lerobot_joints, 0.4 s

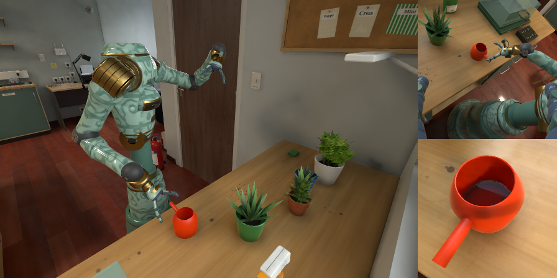R joints -43 -12 27 123 -151 34 -116, 184 -280 943, 70 -19 -69, -27 -96 0, 83, tips 0 -61 89, 0 60 90. L joints 57 42 -28 113 -65 88 -99, 322 64 1315, -15 -81 -56, -94 -5 33, 83, tips 0 50 96, 0 -49 97. Torso joints 580. Camera 321 -798 1441, -2 91 -42, 100 2 0
{"right_j1.pos": -43.0, "right_j2.pos": -12.2, "right_j3.pos": 27.2, "right_j4.pos": 122.7, "right_j5.pos": -150.5, "right_j6.pos": 34.4, "right_j7.pos": -115.9, "right_grip.pos": 100, "right_thumb_x.pos": 0.0, "right_thumb_y.pos": -60.6, "right_thumb_z.pos": 89.3, "right_index_x.pos": 0.0, "right_index_y.pos": 59.8, "right_index_z.pos": 90.0, "left_j1.pos": 57.1, "left_j2.pos": 41.5, "left_j3.pos": -28.5, "left_j4.pos": 113.4, "left_j5.pos": -65.1, "left_j6.pos": 88.2, "left_j7.pos": -99.2, "left_grip.pos": 100, "left_thumb_x.pos": 0.0, "left_thumb_y.pos": 49.7, "left_thumb_z.pos": 96.4, "left_index_x.pos": 0.0, "left_index_y.pos": -49.4, "left_index_z.pos": 96.7, "t1.pos": 580.0}

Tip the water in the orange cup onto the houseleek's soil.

{"right_j1.pos": -34.0, "right_j2.pos": -9.4, "right_j3.pos": 27.4, "right_j4.pos": 112.6, "right_j5.pos": -152.7, "right_j6.pos": 33.3, "right_j7.pos": -115.8, "right_grip.pos": 100, "right_thumb_x.pos": 0.0, "right_thumb_y.pos": -55.0, "right_thumb_z.pos": 93.5, "right_index_x.pos": 0.0, "right_index_y.pos": 54.4, "right_index_z.pos": 93.2, "left_j1.pos": 57.1, "left_j2.pos": 41.5, "left_j3.pos": -28.5, "left_j4.pos": 113.5, "left_j5.pos": -65.1, "left_j6.pos": 88.2, "left_j7.pos": -99.2, "left_grip.pos": 100, "left_thumb_x.pos": 0.0, "left_thumb_y.pos": 49.7, "left_thumb_z.pos": 96.4, "left_index_x.pos": 0.0, "left_index_y.pos": -49.4, "left_index_z.pos": 96.7, "t1.pos": 580.0}
